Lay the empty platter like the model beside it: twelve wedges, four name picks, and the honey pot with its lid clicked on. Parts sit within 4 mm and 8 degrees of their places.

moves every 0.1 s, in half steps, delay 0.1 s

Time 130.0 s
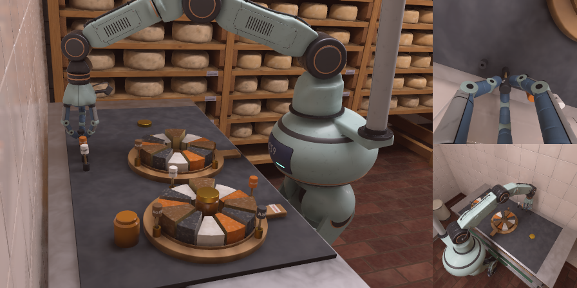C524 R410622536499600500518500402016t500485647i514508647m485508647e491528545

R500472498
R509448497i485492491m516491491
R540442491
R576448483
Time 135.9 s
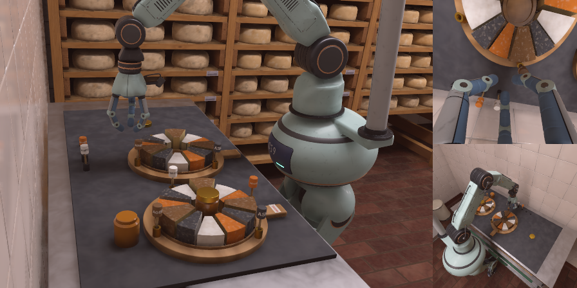C524 R445608522499600500503500400029t500478646i519511646m480512646e512494538

R385500508500506500500
R403512507500506500500
R430530504
R459532501
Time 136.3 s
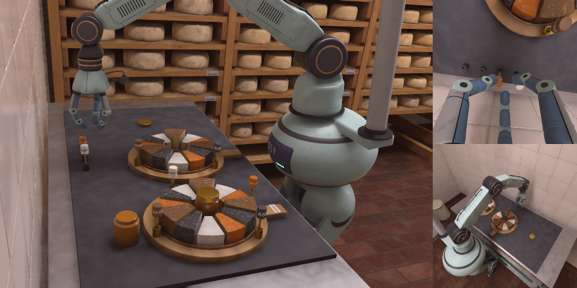C524 R421609523501600500498500400029t500478646i519511646m480512646e498513539

hold
hold
R500498500
hold
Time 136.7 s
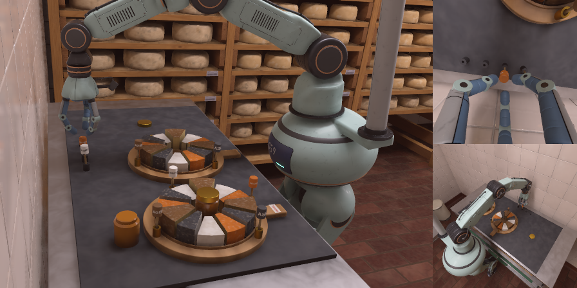C524 R415613523501600500498500400029t500478646i519511646m480512646e494521539

R498510500
R498528502500502502500
R500538502
R500536502
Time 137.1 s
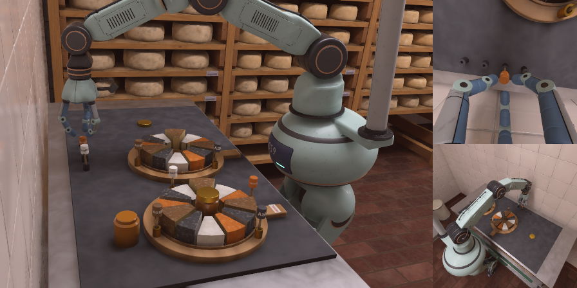C524 R415616523500600500497500400029t500478646i519511646m480512646e494522539

R500526500502500500500
hold
hold
hold
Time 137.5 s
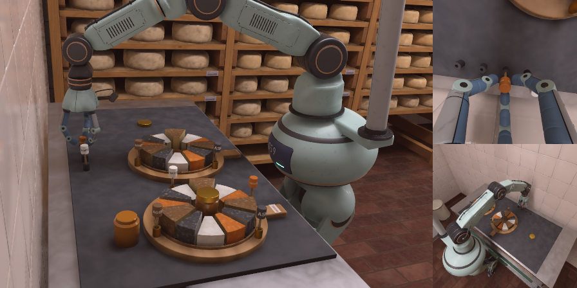C524 R415622524499600500497500400029t500478646i519511646m480512646e493524538

Rt500505500i496498500m504498500
hold
Rt500505500m504497500
Rt500505500i496498500m504497500
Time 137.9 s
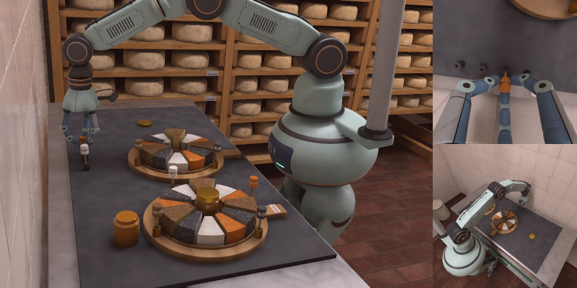C524 R415622524499600500497500400022t500482646i516510646m483510647e493524538

Rt500504500i496498500m504497500
Ri496498500m502499500
Rt500504498i495497497m506497497
Rt500509495i489493493m512493493
Rt500513493i484491490m517490490
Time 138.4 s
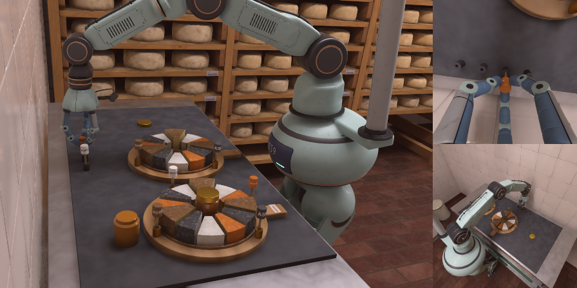C524 R415621524499600500497500400017t500485647i514509647m485508647e493524538

Ri485491491
R500484500t500511494
R502454500
R523434508
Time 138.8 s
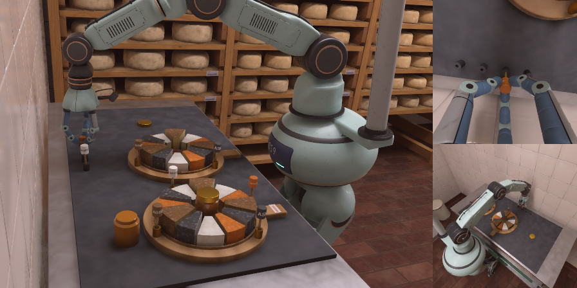C524 R415620524500600500497500400014t500486646i514508646m486508646e493524538

R558432518
R589444526
R609468529
R616484531502500498500
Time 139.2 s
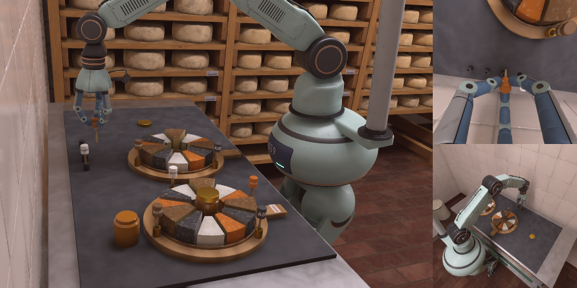C524 R426607527499600500497500400014t500486646i514508646m486508646e503505540

R620490533
R618490533
R620490533
R622488534502500498500
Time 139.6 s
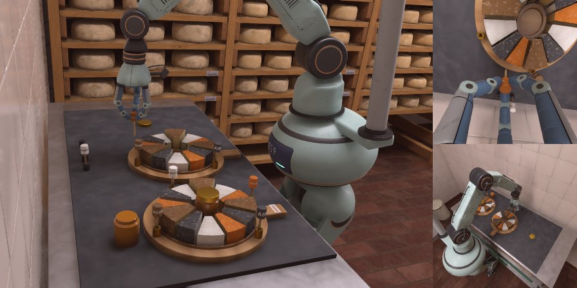C524 R452604535499600501497501400014t500486646i514508646m486508646e518487544

R620488533
R620490533503500496500
R620490533
R620496533
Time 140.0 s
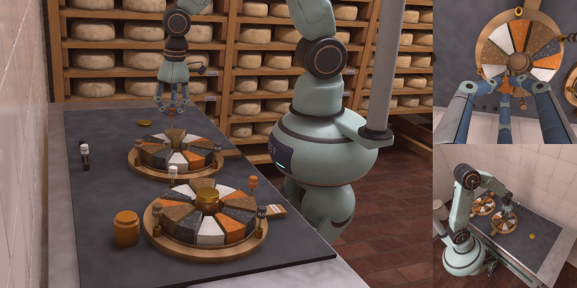C524 R478602542499600502497502400014t500486646i514508646m486508646e536475548

R614506530502500498500
R593526525
R554552516
R525552507
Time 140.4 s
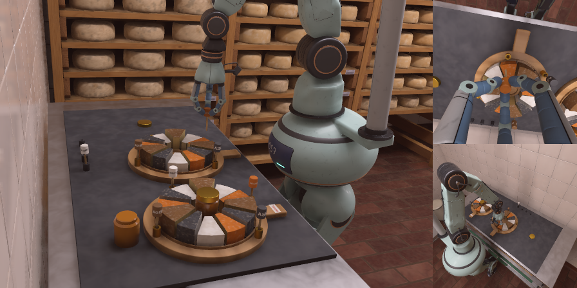C524 R503604549499600503497503400014t500486646i514508646m486508646e549469550

R506526501
hold
hold
hold
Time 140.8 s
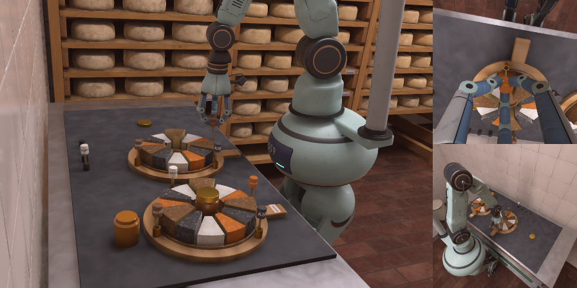C524 R506611550500600504497504400014t500486646i514508646m486508646e544471550

R500510502496500497500
R499522504494500497500
R499524504496500497500
R500520502
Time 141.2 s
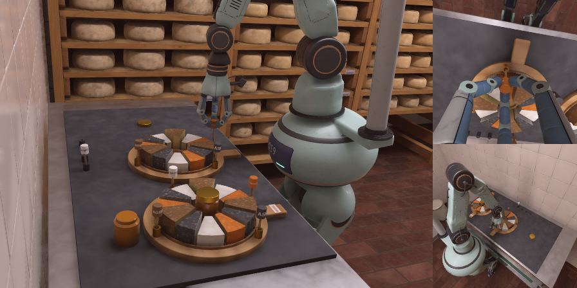C524 R506613551501600501497501400014t500486646i514508646m486508646e541472550

R500520500
R502518500
R500512500
hold
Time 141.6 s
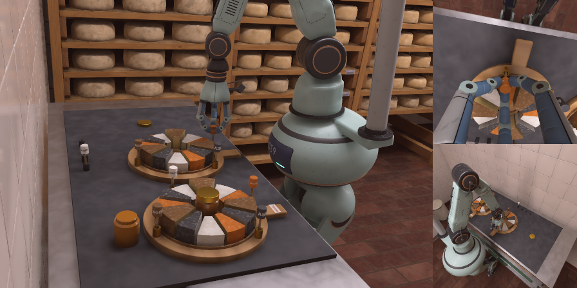C524 R506618551502600501497501400014t500486646i514508646m486508646e536475550

hold
Rt500508496i489495494m512493493
Rt500503499i496498498m504497498
Rt500499500i501500500m499501500
Rt500497500i503501500m497502500
Rt500495500i504502500m496502500
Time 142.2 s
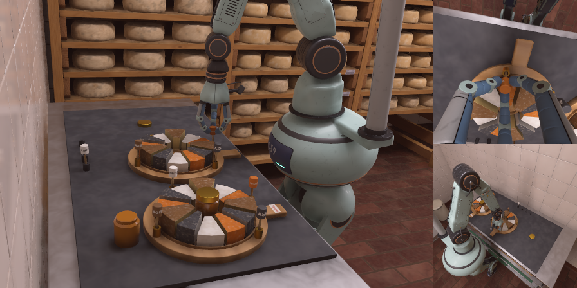C524 R506618551501600501497501400016t500485646i514508646m485508646e536475550

Rt500494500i505503500m496503500
Ri503502500m497502500
hold
Ri500501500
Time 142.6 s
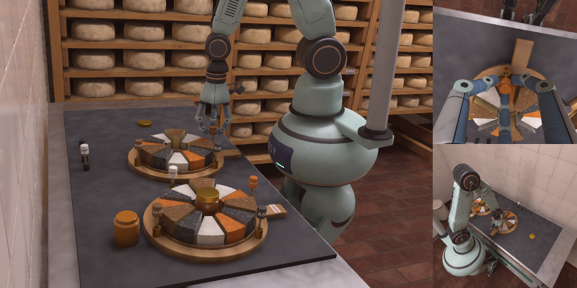C524 R506618551502600501497501400027t500479646i519511646m481511646e535475550

hold
R500494500i500500501
R498470500
R489448494
R457452480
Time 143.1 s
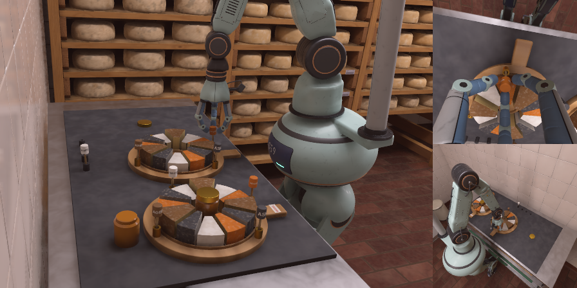C524 R506616551502600501497501400029t500478646i519511647m481511646e538473550

R421470464500498500500
R397486453
R393498451
R395502453500498500500
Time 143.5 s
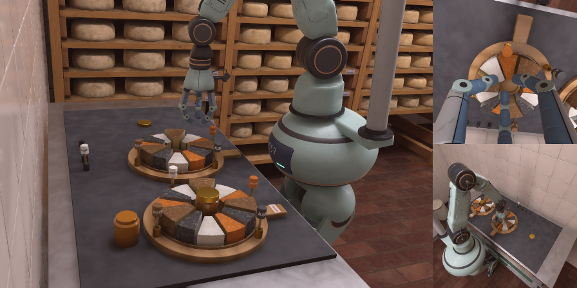C524 R491608544502600501498501400029t500478646i519511647m481511646e538474548

R395502453500496502500
R393502451
R393504451498498502500
R393504451498498502500
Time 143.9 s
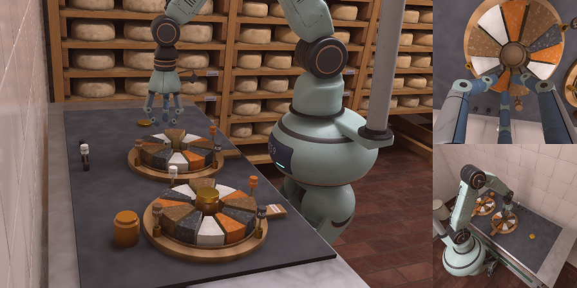C524 R467608533502600502499502400029t500478646i519511647m481511646e524483543

R393502453
R393502453499498504500
R395502453
R393502451498498502500
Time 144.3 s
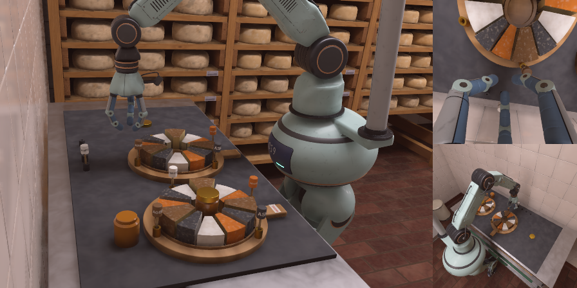C524 R444608522501600501501501400029t500478646i519511647m481511646e511496538

R397506453498498502500
R421522466
R449534477
R477524490
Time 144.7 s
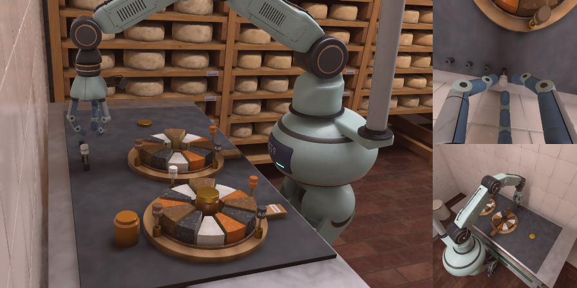C524 R423610512502600500502500400029t500478646i519511647m481511646e499514533

R494508497
R500500500
hold
R498504500
